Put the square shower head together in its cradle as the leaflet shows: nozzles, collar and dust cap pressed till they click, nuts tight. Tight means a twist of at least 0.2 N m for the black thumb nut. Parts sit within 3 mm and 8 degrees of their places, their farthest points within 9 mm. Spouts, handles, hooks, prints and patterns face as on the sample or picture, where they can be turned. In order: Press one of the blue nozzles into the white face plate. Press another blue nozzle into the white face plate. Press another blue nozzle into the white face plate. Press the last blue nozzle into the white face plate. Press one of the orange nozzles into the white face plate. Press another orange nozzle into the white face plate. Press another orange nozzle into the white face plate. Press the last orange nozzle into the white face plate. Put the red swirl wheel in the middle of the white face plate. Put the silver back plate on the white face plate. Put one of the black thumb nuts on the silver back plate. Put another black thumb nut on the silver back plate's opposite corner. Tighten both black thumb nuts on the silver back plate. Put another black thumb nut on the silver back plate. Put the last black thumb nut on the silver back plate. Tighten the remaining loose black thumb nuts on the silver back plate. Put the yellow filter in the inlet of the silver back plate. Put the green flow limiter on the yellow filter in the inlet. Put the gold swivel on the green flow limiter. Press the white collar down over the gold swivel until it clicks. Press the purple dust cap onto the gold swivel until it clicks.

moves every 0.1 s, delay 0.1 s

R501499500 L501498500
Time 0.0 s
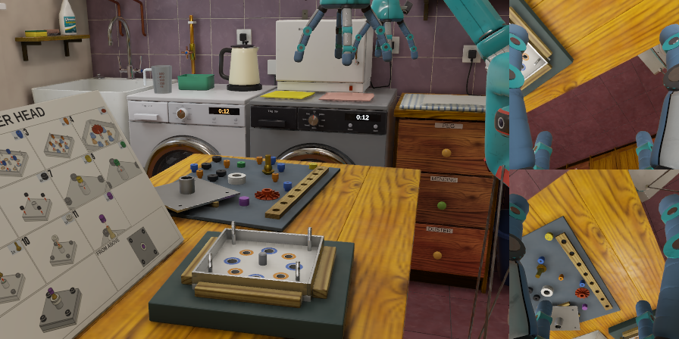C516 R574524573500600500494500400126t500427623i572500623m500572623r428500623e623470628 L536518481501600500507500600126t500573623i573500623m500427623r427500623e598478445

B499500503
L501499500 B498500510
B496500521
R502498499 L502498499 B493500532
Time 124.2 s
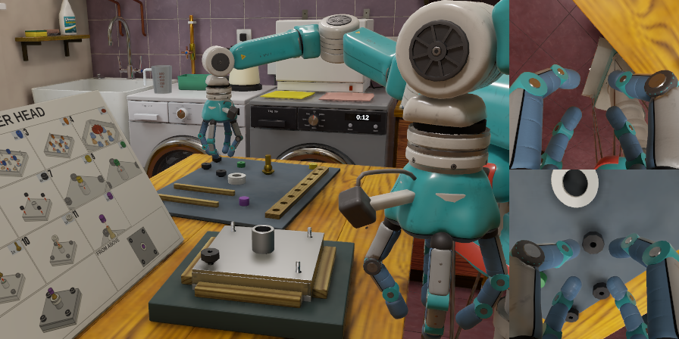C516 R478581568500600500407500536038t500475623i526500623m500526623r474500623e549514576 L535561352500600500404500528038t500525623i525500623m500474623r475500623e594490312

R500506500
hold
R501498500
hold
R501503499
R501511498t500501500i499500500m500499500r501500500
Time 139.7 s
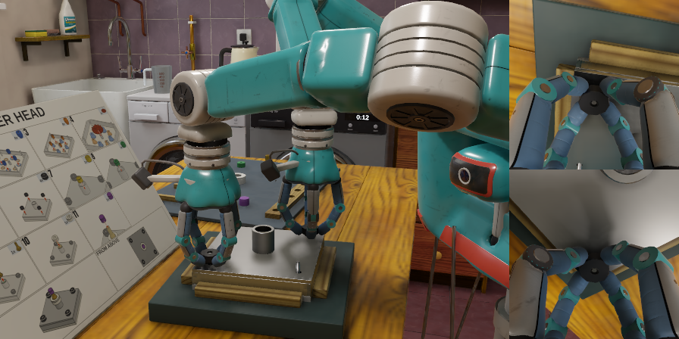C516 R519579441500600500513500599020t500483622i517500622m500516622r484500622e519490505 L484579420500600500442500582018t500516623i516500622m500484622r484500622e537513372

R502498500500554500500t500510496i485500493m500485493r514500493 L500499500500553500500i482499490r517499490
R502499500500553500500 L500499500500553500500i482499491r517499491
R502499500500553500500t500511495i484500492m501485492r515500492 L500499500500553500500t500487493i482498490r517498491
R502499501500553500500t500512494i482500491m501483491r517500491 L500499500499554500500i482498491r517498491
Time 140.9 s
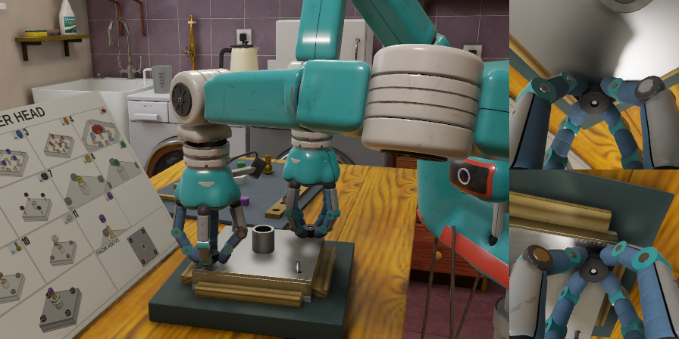C516 R519579441500600500561500421020t500483622i517500622m500516622r483500622e538473489 L484579420500600500599500483020t500517623i517500623m500484622r484500622e536520369

R502499500501476500500t500497500i503500500m500503500r498500500 L501499500500477500500t500503500i502500500m500497500r497500500e501495502
R501499501501452499500t500497500i505500500m500504500r497500499 L500499500500453500500t500504500i503500500m500497500r496500500
R501499501500446500500t500495500i506500500m500506500r495500499 L501498500500447500500t500505500i506500500m500494500r494500501
R501499500500447500500i505500501m500505501r494500500 L501498501501447500500t500504500i507500500
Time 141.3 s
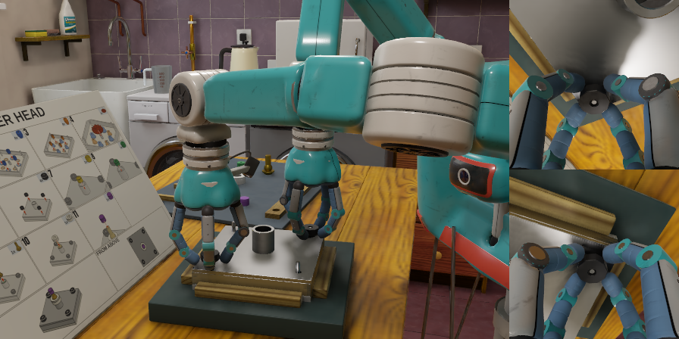C516 R519579441500600500584500446027t500479623i520500622m500520622r479500623e536474490 L484579419500600500599500517027t500521623i521500623m500480623r480500622e536519369

R501499500500447500500i504500501m500504501r496500501 L501498501501446501500t500503500i504500500r496500501
R500499500500447500500 L501498500500446501500m500497500
R500498500500447500500m500502500 L501499500500447500500r498500500
R501498500500447500500 L501499501501447500500
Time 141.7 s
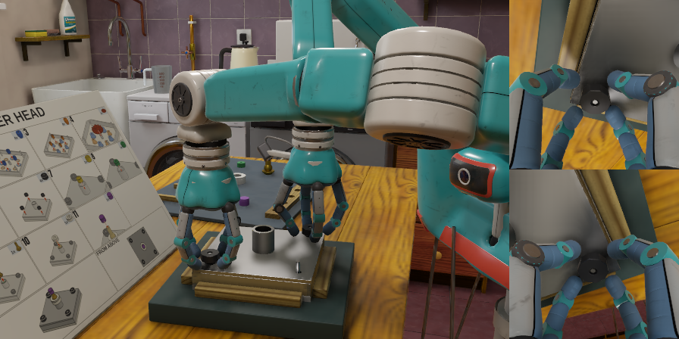C516 R519579441500600500598500521035t500475623i524500623m500524623r475500623e528480497 L484579419500600500557500582036t500525623i525500623m500476623r476500623e536517370

R501499500500447500500e488512510 L501498501501447501500e502492503
R501499501500447500500 L501498500500447500500
R501498500500447500500 L501498500500446500500
R500499500500447500500 L501499500500447500500
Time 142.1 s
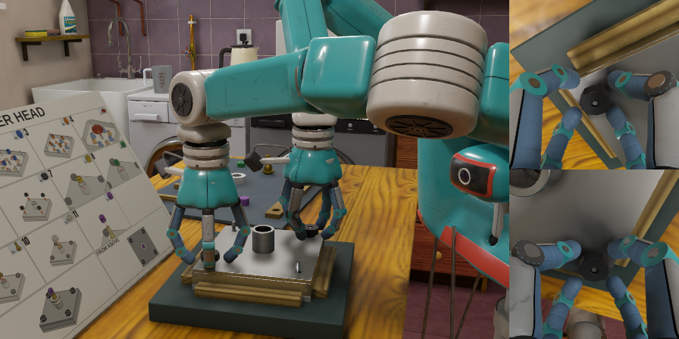C516 R519579441500600500554500584036t500475623i525500623m500525623r475500623e523486502 L484579420500600500483500599037t500525623i525500623m500475623r475500623e537515371

R500499500500447500500 L501498500500447501500
R501499501500447500500e492511506 L501499500500447501500
R501499501501447500500 L501498500501447501500
R501499500501447501500 L501498500501447500500
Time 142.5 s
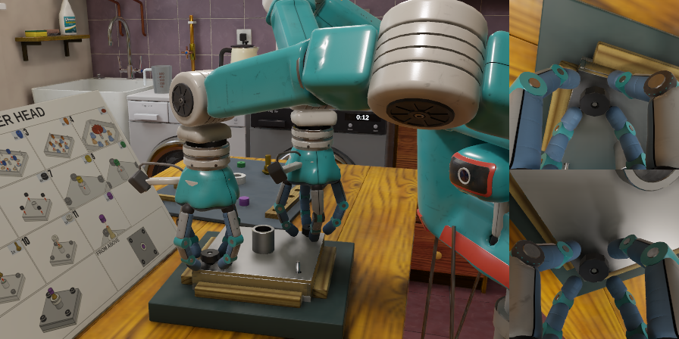C516 R519579441500600500479500598036t500475623i525500623m500525623r475500623e518492506 L484580420500600500418500558037t500525623i525500623m500475623r475500623e538512372

R501499500500447500500 L500499500501446500500
R501498500500446500500e494512506 L500498501500446500500e503492508
R500498500500447500500 L501498501500447500500
R501498500501447500500 L502498500500448500500
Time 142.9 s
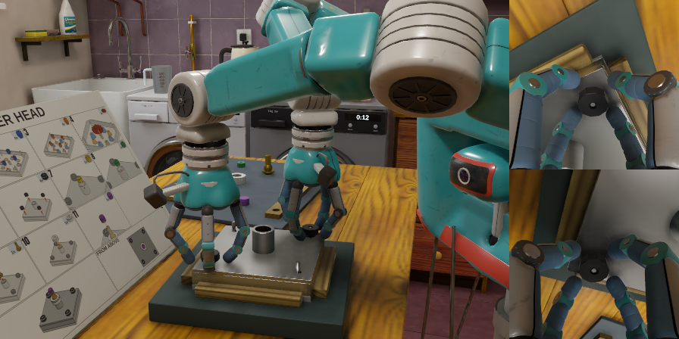C516 R519579441500600500415500553036t500475623i525500623m500525623r475500623e515497508 L484579420500600500402500482037t500525623i525500623m500475623r475500623e538509374

R500499500501447500500e495510503 L501499500500448500500
R501499500500447500500 L501499500500447501500
R501499500500447500500 L501498500500447501500
R501499501501447500500e496509502 L501498500501446500500
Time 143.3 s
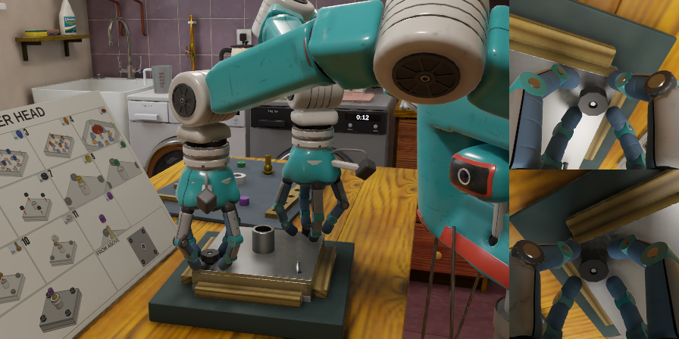C516 R519579440500600500402500478036t500475623i525500623m500525623r475500623e513502509 L484580420500600500443500418037t500525623i525500623m500475623r475500623e540506377

R500499501501448500500 L500498500501447500500
R501498500501447500500 L501498500500447500500
R501499500500447500500t500502500i497500500m500498500r503500500 L501498501500448500500t500498500i497500500m500501500r502500500
R501499500500446500500t500504500i495500500m500496500r505500500e497509501 L501498501500447500500t500496500i495500500m500504500r505500500
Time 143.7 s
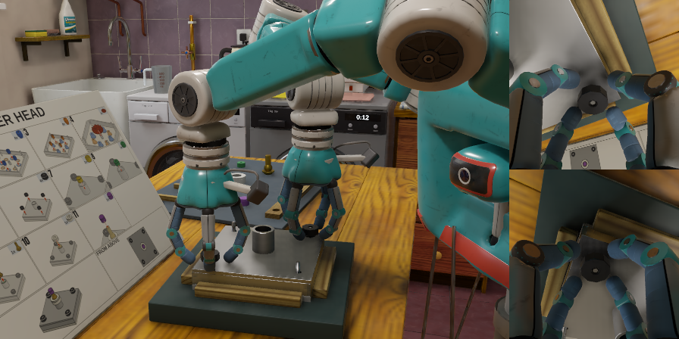C516 R519579441500600500446500416036t500475623i525500623m500525623r475500623e511506511 L484579420500600500517500402037t500525623i525500623m500475623r475500623e541503380

R501499500501448500500i495500500m500496500r505500500 L501499500501448501500t500496500i495500500
R501498500501465500500t500504500i495500500m500495500r505500500 L501499500501464501500t500496500i495500500m500504500r505500500
R501499500500485500500t500504500i495500500m500495500r505500500 L501498500500485500500t500496500i495500500m500504500r505500500
Rt500504500i495500500m500495500r505500500 Lt500496500i495500500m500504500r505500500
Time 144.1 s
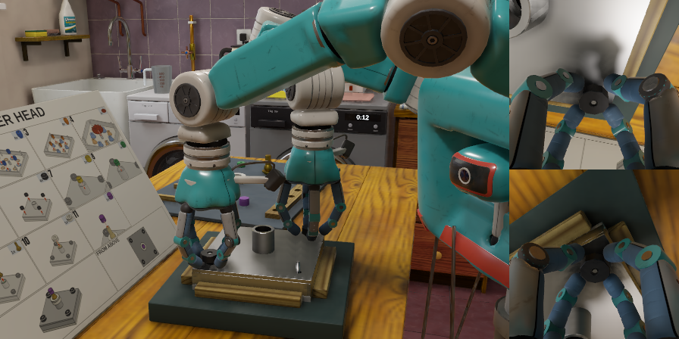C516 R519579441500600500504500400027t500480623i520500623m500521623r480500623e510510511 L484580420500600500571500429028t500520623i520500623m500479623r480500623e542501383

Rt500504501i499500500m500495500r505500500 Lt500496500i497500500m500504500r505500500
R501498500500502500500t500501499i496500498m500497498r504500498 L500499500500502500500t500501500i500500499m500504500r501500500
R501499500500518500500t500506497i488500494m500490495r511500494 L500499500500518500500m500502500r500500499
R501499500500539500500t500509495i483500492m500486493r515500492e503491497 L501499500500538500500t500494498i490500496m500506498r508500497
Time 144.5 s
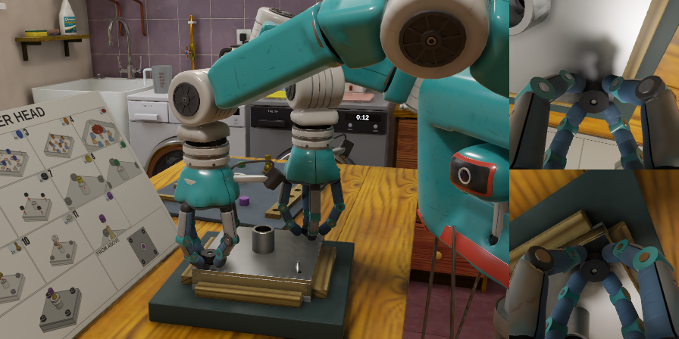C516 R519579441500600500501500400023t500482623i519500624m500519623r482500624e510510511 L484579420500600500568500427024t500519624i520500624m500482623r482500624e542501383

R501499500500550500500i484500493 L501499500500550500500t500488495i483500493m500512494r515500493
R501498500499553501500i485500493 L501499500499553500500i483500493m500512493r515500493
R501498501499553501500 L501499500499553500500m500512494
R500498501499553500500e504489498 L501499500500553500500e498505494
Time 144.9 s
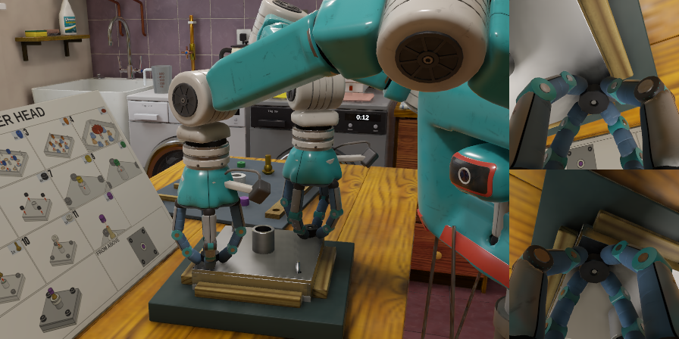C516 R519579441500600500434500424021t500483622i517500623m500517622r483500623e511507510 L484580420500600500503500400019t500517623i517500623m500484622r485500623e541504380

R500498500499553500500t500508496i485500493m500487494r514500493 L501499499500553500500m500512494r514500493
R501498500500554500500t500510495i483500491m500485492r516500492 L501498499499553500500t500490495i482500491m500514493r516500492
R501498500500553500500t500508496i486500493m500488494r513500493e505488497 L501499500499553500500t500489495
R501498500499553500500 L500499499500553500500t500488494i480500490m500516492r518500490
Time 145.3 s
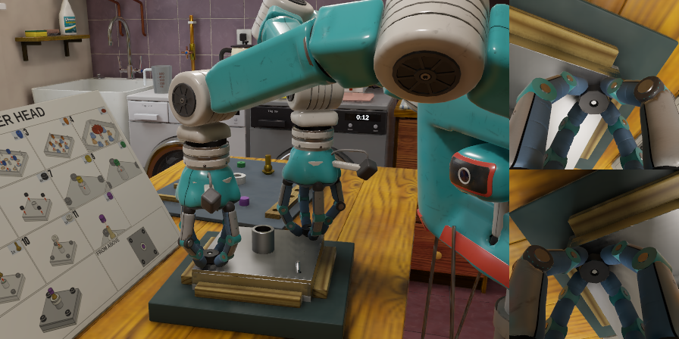C516 R519579441500600500400500493020t500483622i517500623m500517622r483500623e512503509 L484580420500600500432500427019t500516623i517500623m500484622r485500623e540506377

R501498500499553501500 L500499499500554500500i479500489m500517491r519500490
R501498500500553500500e506488496 L500499500499553500500r519499489
R501498500500554500500 L500499499500553500500t500488494i480499489r519499489
R501498500499553500500 L500499499500553500500i480499489r519499489
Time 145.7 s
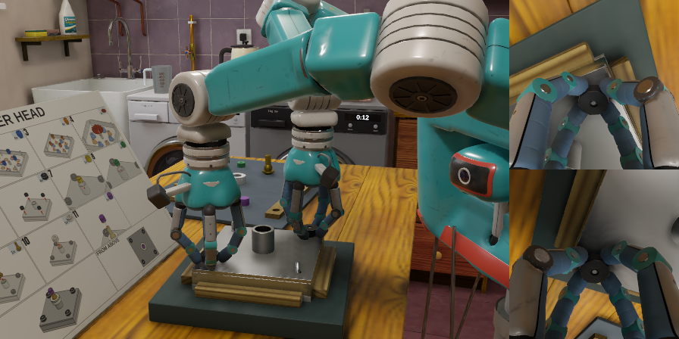C516 R519579441500600500425500566021t500483622i517500623m500517622r483500623e515498508 L484580420500600500400500497019t500516623i516500623m500484622r485500623e538509375

R501498500499553500500e507487495 L500499499500553500500
R502498500500553500500 L500499500499553500500
R502498500500553500500 L500499500500553500500
R502498501500553500500i485500493m500487494r514500494e510486493 L500499500500553500500
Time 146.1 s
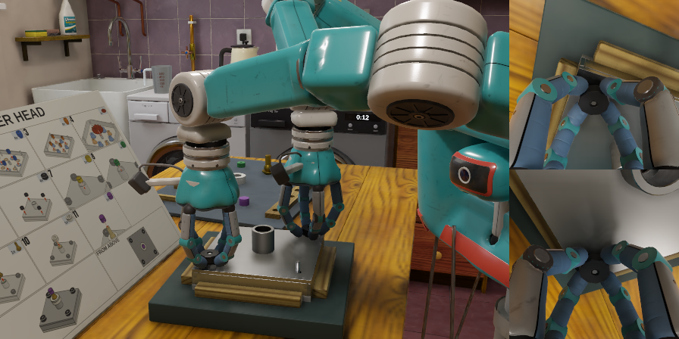C516 R519579440500600500493500600021t500483622i517500623m500517622r484500622e518492506 L484580420500600500428501569019t500516623i516500623m500484622r485500622e537512372

R502498501500553500500t500510495i483500491m500485493r515500493 L500499500500553500500
R502498500500553500500t500511494i481500490m500484492r517500491 L500499500500553501500i480499489r519499490
R502498501500553500500t500512493i480500489m500483491r518500490 L500499500500553500500i480499489m499516491r519499490
R502498501500553500500e513484489 L500499500500553500500i480499488m499516491r519499489e499503499
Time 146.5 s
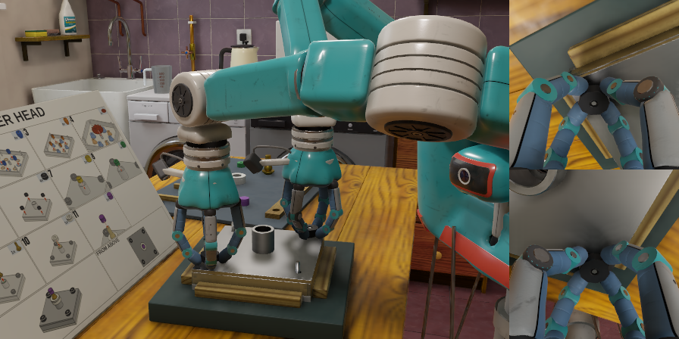C516 R519579440500600500566500575020t500483622i517500623m500517622r484500623e522487503 L484580420500600500498500600019t500516623i516500623m500484622r484500623e537515371

R502499500500553500500t500512494 L500499500499553500500i480499489m499516491r519499489
R503498500500554500500 L500499500499554500500i480498489m499516491r519498489
R503498501500553500500 L500499500500553500500i480498489m499516491r519498489
R503499500500553500500 L500499500500553500500i480498489m499516492r519498490
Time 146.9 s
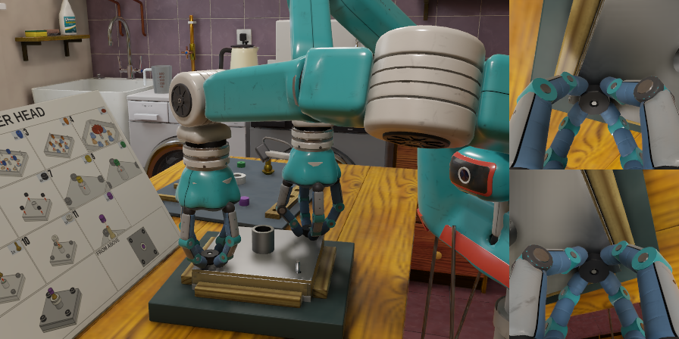C516 R519579440500600500600500507020t500483622i517500623m500516622r484500623e527481498 L484580420501600500569500572018t500516623i516500623m500484622r484500623e536517370

R503499500500553500500 L501499500500554500500i480498489m499515492r519498489
R503498500500553500500t500510495i484499492m500486493r516499492 L501499500499553500500t500489494i482498491m499513493r517498491
R503499500500553499500t500504498i493500497m500494497r507500497 L501499500500553500500t500495498i492499497m500506498r507499497
R503499500500550499500t500499500i501500500m500501500r499500500 L501499500500550500500t500501500i501500500m500499500r499500500
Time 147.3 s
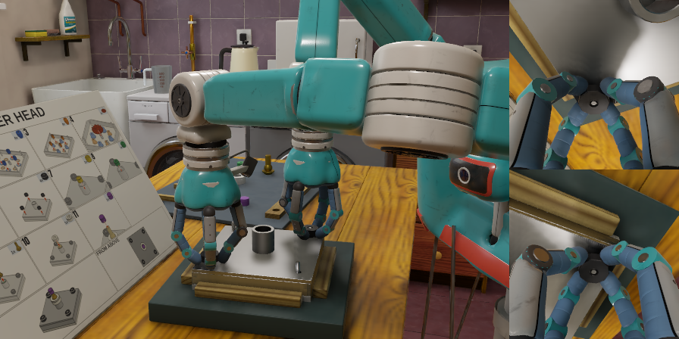C516 R519579441499600500575501434020t500483622i517500623m500516622r483500623e534475492 L484580420500600500600500502019t500517623i517500623m500484622r485500622e536520369

R503499501500518500500t500498500i502500500m500502500r498500500 L501499500500518500500t500502500i501500500m500498500r498500500
R502499501500476500500t500497500i503500500m500503500r498500500 L501499500500477500500t500503500i502500500m500497500r497500500
R501499501500453500500t500497500i504500500m500504500r497500500 L500499501500453500500t500504500i503500500m500497500r496500500
R500499500500448500500t500495500i507500500m500506500r495500499 L500499501500448501500t500506500i507500500m500493500r492500500e501494502
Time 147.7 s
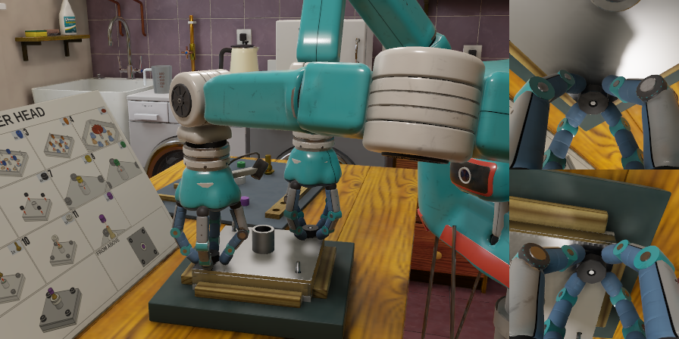C516 R519579441500600500572500430026t500480622i519500623m500519622r479500623e537474490 L484579420500600500600500497025t500519623i519500623m500481623r482500623e536521369

R501498500501446500500 L501499500500447501500t500505500i508500500m500495500
R501498500500447500500m500504501 L501499500500447500500t500504500
R500499500500447500500 L501499501500447500500t500503500i506500499
R500499500500447500500r499500501e487512511 L501499501500447500500i504500499m500499500
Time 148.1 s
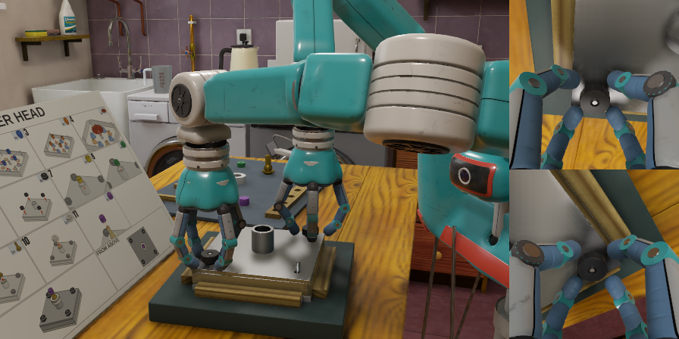C516 R519579441500600500600500502035t500475623i525500623m500524623r475500623e529479497 L484580420500600500573500569035t500525623i526500623m500476623r475500623e536518370

R500498500500447500500 L501499500501447501500i501500500e501492502
R501498500500447501500 L501498500501447501500t500502500i502500500
R501499501500447500500 L501498500500447500500t500495499i493500499m500507498r508500498
R500499501500448500500 L501499501500448500500t500489496i485500495m500515494r515500494
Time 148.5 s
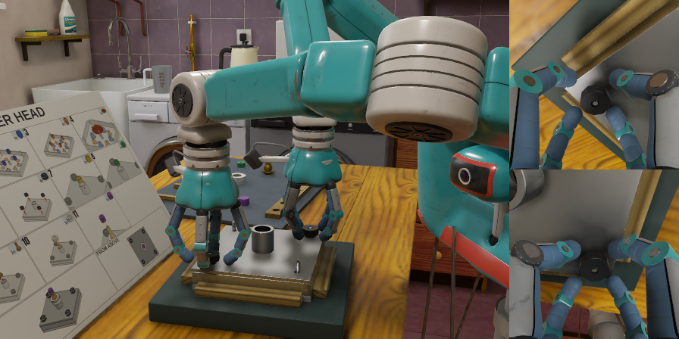C516 R519579440500600500569500572036t500475623i525500623m500525623r474500623e523485501 L484580420500600500503500600038t500527623i528500622m500475623r475500623e537516370

R500499500500447500500 L500499500500447501500t500500501i500500501m500498501r499500501
R501499500500447500500e492511506 L501498500500447501500i502500502m500494502
R501499500500447500500 L500497501501447501500t500506502m500491503r491500503
R501498500500447500500 L501498501501447500500m500496501r496500501
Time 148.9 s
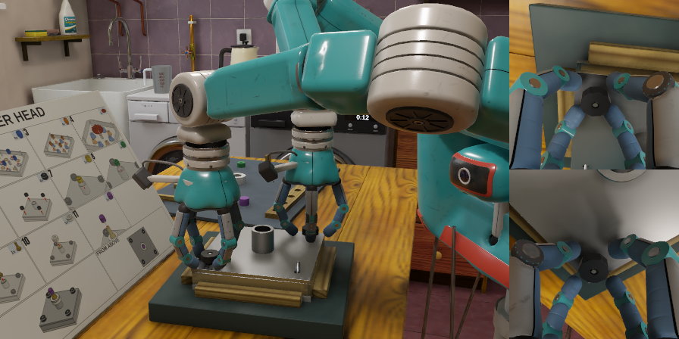C516 R519579441500600500498500600036t500475623i525500623m500525623r474500623e519491505 L484580420500600500432500573033t500524623i524500623m500477622r477500623e537513372

R501499501501447500500 L501499500500447500500
R500499501501447501500 L501499500500447500500e503491506
R500499500500447500500 L501499500501447500500
R501498500500446500500e495510504 L501499500500447500500
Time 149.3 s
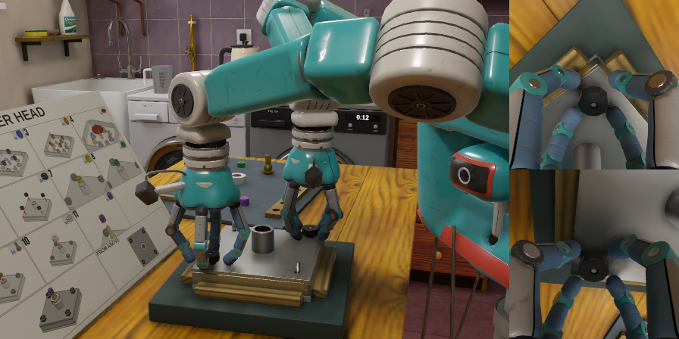C516 R519579441499600500428499569036t500475623i525500623m500525623r474500623e515497508 L484580420500600500400500504037t500525623i525500623m500475623r475500623e538510374

R501499500500447500500 L501499500500447500500
R501499500501447500500 L501498500500447501500
R500499500501447500500e496509502 L501499501500447501500
R500498500500447500500 L501499501500448500500
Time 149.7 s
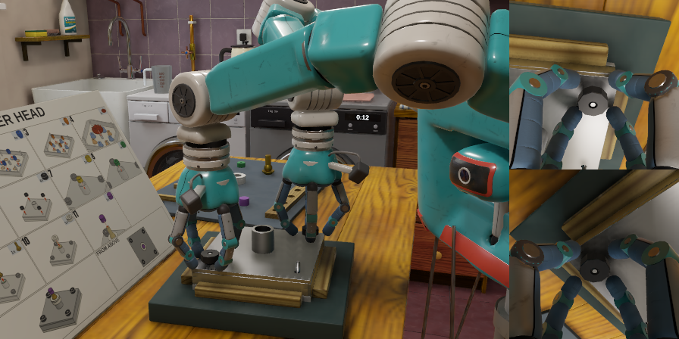C516 R519580441500600500400500498036t500475623i525500623m500525623r474500623e513502509 L484580420500600500426500432037t500525623i525500623m500475623r475500623e539507376

R501498500500446500500 L501498500501447500500
R501499501501447500500 L500498500501447500500
R501499500501447500500e497508501 L501498500500447500500
R501499500501447500500t500501501i498500501m500497500r503500500 L501499501500447500500t500498500i497500500m500502500r503500500
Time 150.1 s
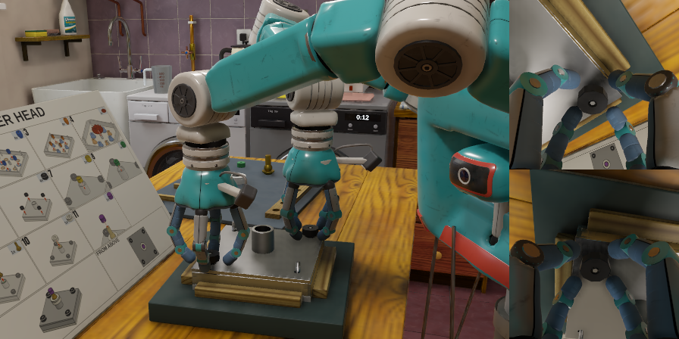C516 R519579441500600500431500428036t500475623i525500623m500525623r474500623e511506511 L484580420500600500495500400037t500525623i525500623m500475623r475500623e540505378

R501498500500446500500t500504501i496500501m500495500r506500500 L501498501500447501500t500496500i495500500m500504500r505500500
R501499500500448500500i495500500m500495500 L501498500501448501500t500496500i495500500m500504500r505500500e504491511
R501499500500465500500t500505500i494500500m500495500r506500500 L501498500501465500500t500496500i495500500m500505500r505500500
R501499500501486500500t500506500i494500500m500495500r506500500 L501498500500486500500t500496500i495500500m500505500r505500500
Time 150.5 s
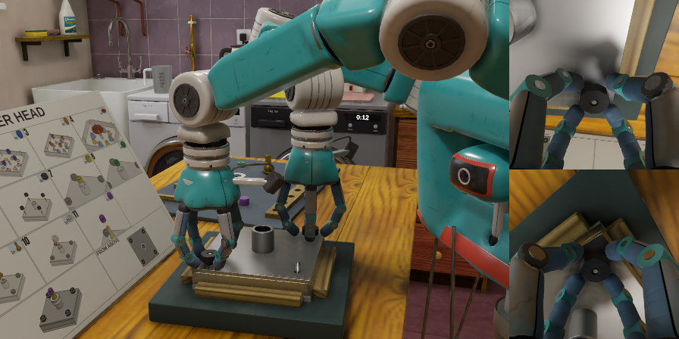C516 R519580441500600500499500400029t500479624i522500624m500521623r479500624e510510511 L484580420500600500565500424030t500522623i521500623m500478623r479500623e542501383

Rt500506500i494500500m500494500r506500500 Lt500496500i495500500m500505500r505500500
Rt500506500i499500500m500499500r506500500 Lt500496500i499500500m500505500r505500500
R501499501500501500500t500503498i494500497m500495497r505500497 L500499500500502500500t500501500m500505500r501500499
R501499500499518500500t500508495i486500493m500487493r513500493 L500499500500518500500t500496498i492500497m500505498r507500497
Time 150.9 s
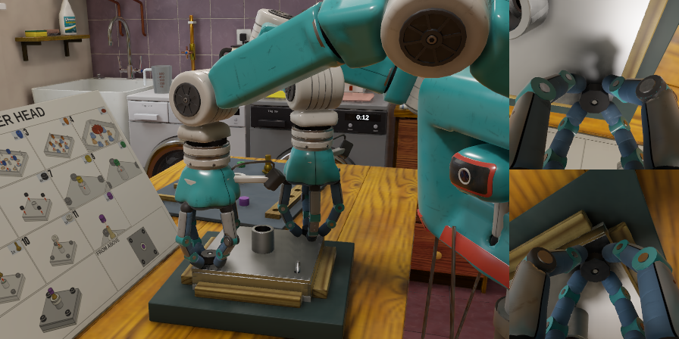C516 R519579441500600500505500400023t500483624i519500624m500519624r483500625e509511511 L484579420500600500569500428023t500519623i519500624m500482624r482500624e542501384

R501499500499539500500t500510494i483500491m500483491r516500491e503491499 L501500500500538500500t500492496i485500493m500511494r512500494
R501498500500550501500i484500492r515500492 L501499499500550500500t500489495i483500492m500512493r514500493
R501498500500552501500t500509496i485500493m500485493 L501499499499553500500
R501498500499553500500 L501499499499553500500i483500491m500513493r514500493
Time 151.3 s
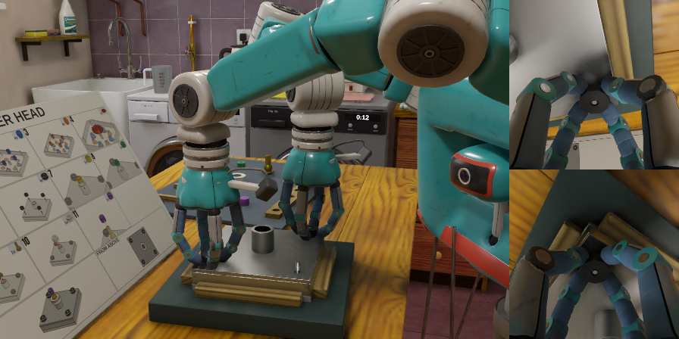C516 R519580441500600501451500413020t500484623i517500623m500517623r484500623e510508511 L484580420500600500520500402019t500517622i517500623m500484622r484500622e541503381

R501498500499554500500e504489499 L501499499499553500500t500489495i481500490m500515492r516500492
R501498500499553500500 L500499499499553500500
R501498500499553500500t500510495i484500492m500485493r515500492 L500499499500553500500t500488494i480500489m500517491r518500491
R501498500500553500500m500484493e505488496 L500499499500552500500
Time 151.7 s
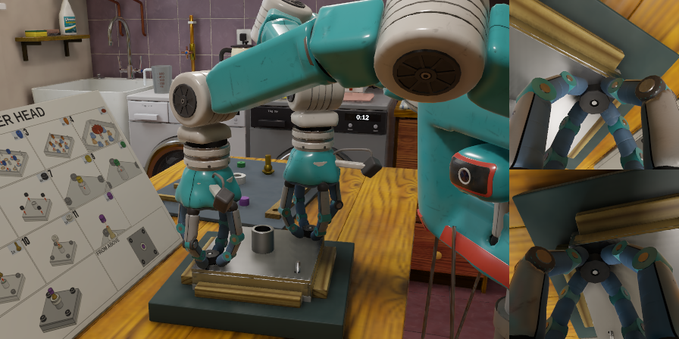C516 R519580441500600500404500473020t500484623i517500623m500517623r484500623e512504510 L484580420500600500445500417019t500517622i517500623m500485622r485500622e540506378

R501498500500554500500r516500492 L500499499500553500500
R500498500500553500500i483500492m500484492 L500499499499554500500
R500498500499553500500t500511495m500483492 L499499499499553500500
R501498500500553501500e507486495 L499499499500553500500
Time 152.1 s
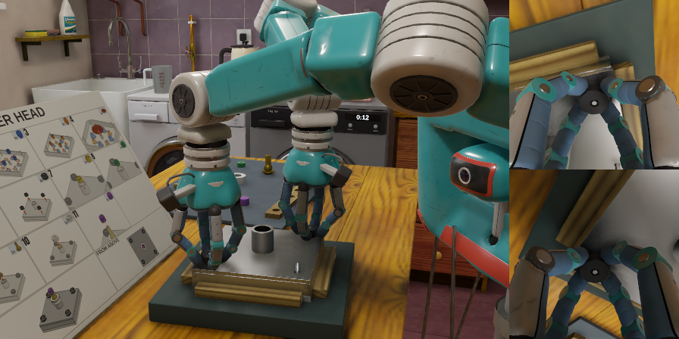C516 R519580441500600500413500549020t500484623i517500623m500517623r484500623e514500509 L484580420501600500402500480019t500517622i517500623m500485622r485500623e538509375

R501498500500554501500t500511494i483500491m500483491r517500491 L500499499500553500500
R501498500499553500500i482500491m500482491 L500499499500553501500
R501498500499553500500t500512494i481500490m500481490r518500490e507488495 L500499500500553501500
R502498500500553500500r519500490 L500499500500553500500
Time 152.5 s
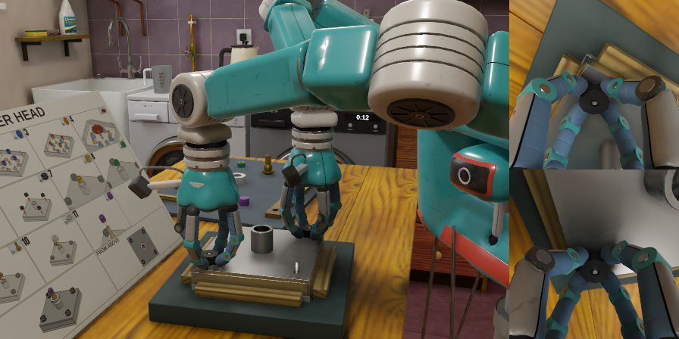C516 R519580441500600500474500596020t500484623i517500623m500517623r484500623e516495507 L484580420500600500417500556019t500517622i517500623m500485622r484500623e538512372

R502498500500553500500t500513493i480500489m500480489r519500489 L500499500499553500500
R502498501499553500500e510485493 L500499500499553500500
R502498501500553500500 L500499500500553500500
R502498500500553500500 L500499500500553500500
